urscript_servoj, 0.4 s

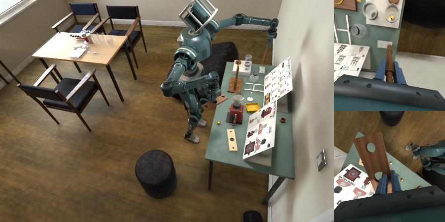R joints 80 87 -73 127 93 -96 -21, 329 -363 1091, 1 -1 -100, -88 48 -1, 11. L joints 77 61 -77 57 84 -88 1, 509 539 1015, 0 0 -100, -10 99 0, 19. Torso joints 492. Base. Camera 684 -1340 2224, -41 51 -76, 86 50 -13
servoj([1.4042, 1.5171, -1.2817, 2.2113, 1.6279, -1.6730, -0.3722]) # right
rq_move(229) # right
servoj([1.3521, 1.0711, -1.3513, 0.9905, 1.4687, -1.5374, 0.0098]) # left
rq_move(210) # left
set_torso([0.492])
set_base([0.000, 0.000, 0.0000])

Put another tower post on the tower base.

rq_move(254) # right
servoj([1.3631, 1.1251, -1.3286, 1.1966, 1.4685, -1.5907, 0.3128]) # left
rq_move(255) # left
